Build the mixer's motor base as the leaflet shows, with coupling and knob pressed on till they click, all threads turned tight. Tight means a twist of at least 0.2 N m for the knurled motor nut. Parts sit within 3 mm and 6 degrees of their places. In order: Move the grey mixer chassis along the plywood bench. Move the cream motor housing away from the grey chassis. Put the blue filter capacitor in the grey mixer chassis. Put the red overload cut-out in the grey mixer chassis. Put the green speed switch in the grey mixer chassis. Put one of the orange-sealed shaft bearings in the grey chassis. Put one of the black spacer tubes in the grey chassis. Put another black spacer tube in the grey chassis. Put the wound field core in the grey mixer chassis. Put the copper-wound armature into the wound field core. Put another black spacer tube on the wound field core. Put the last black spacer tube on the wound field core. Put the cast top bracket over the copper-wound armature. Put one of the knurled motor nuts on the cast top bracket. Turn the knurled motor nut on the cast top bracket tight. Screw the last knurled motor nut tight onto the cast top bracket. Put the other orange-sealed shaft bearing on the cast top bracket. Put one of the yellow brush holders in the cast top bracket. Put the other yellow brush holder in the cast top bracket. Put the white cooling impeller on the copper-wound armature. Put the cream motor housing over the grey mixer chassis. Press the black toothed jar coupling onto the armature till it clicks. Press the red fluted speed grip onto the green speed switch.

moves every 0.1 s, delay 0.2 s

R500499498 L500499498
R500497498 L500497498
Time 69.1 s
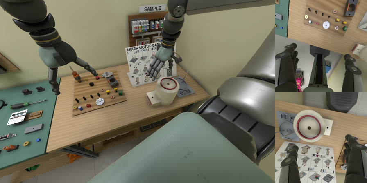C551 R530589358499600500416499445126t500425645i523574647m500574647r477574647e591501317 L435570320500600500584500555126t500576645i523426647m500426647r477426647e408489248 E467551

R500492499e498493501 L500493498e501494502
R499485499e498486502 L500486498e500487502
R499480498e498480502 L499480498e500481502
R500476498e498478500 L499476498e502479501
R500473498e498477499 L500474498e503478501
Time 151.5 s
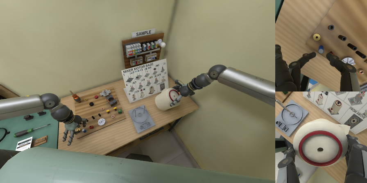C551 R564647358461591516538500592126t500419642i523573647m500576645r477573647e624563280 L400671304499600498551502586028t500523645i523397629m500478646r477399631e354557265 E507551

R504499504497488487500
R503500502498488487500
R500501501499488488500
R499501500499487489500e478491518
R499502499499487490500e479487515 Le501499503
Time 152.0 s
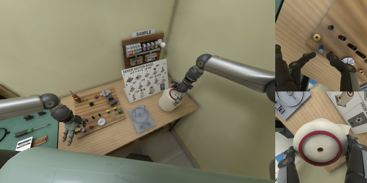C551 R567648360482598503516500599126t500419642i523573647m500576645r477573647e612557294 L400671304499600498551502586028t500523645i523397629m500478646r477399631e354557265 E507551

R500501499500487491500e481486513
R500501499501489492500
R500502498501492493500
R500500498501495496500
hold
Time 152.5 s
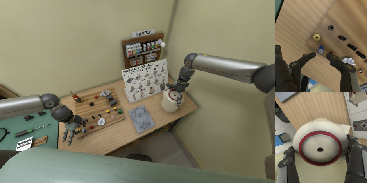C551 R567650360500600500493500600126t500419642i523573647m500576645r477573647e602552301 L400671304499600498551502586028t500523645i523397629m500478646r477399631e355557265 E507551

hold
hold
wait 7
R501499498
R501501498
R501502499
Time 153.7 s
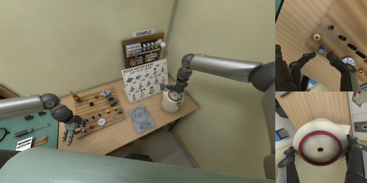C551 R567650360504600501488500599126t500419642i523573647m500576645r477573647e601551302 L400671304499600498551502586028t500523645i523397629m500478646r477399631e354557265 E507551

R501502499
R501501499
R501502498
R501503498
R501498498t500535509r500479506
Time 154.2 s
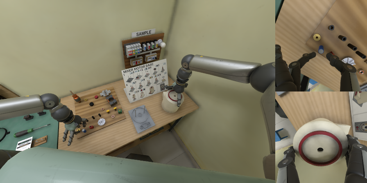C551 R567652360504600501488500599126t500419642i523573647m500576645r477573647e601552302 L400671304499600498551502586028t500523645i523397629m500478646r477399631e355557265 E507551

hold
hold
hold
hold
hold
